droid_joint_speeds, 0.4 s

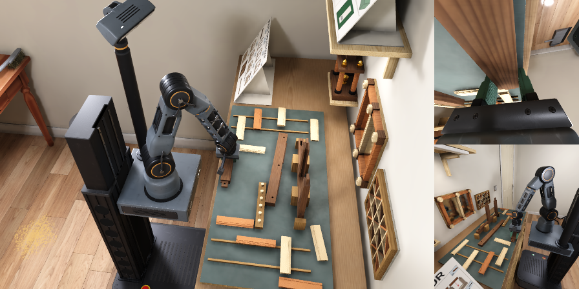R joints -28 13 143 58 24 63, 302 201 36, 0 38 -92, -100 -2 0, 40. Torso joints 502. Base. Camera 477 -956 1322, -13 68 -72, 99 16 -3

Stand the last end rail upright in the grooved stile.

[0.00, -0.04, 0.00, -0.06, 0.02, 0.07, 0.67, 0.000, 0.000, 0.000, 0.000]
